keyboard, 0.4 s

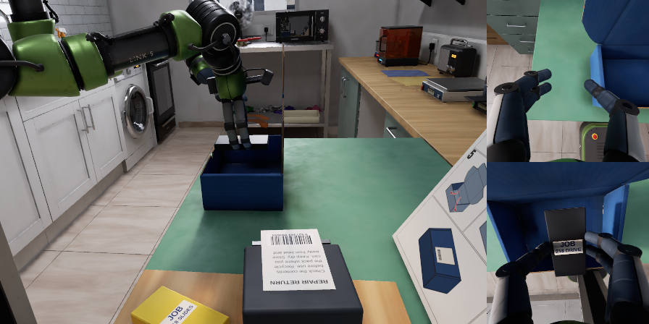R -12 234 697, 15 99 -2, -10 -1 -99, 49, tips 0 -33 144, 12 33 146, -12 33 146. L -26 210 911, 66 75 -7, -17 6 -98, 50, tips 0 34 145, 12 -33 146, -12 -33 147. Base. Camera 351, -2 38 92, 100 5 0

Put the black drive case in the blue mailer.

R> d1 w3 x15 L> s1
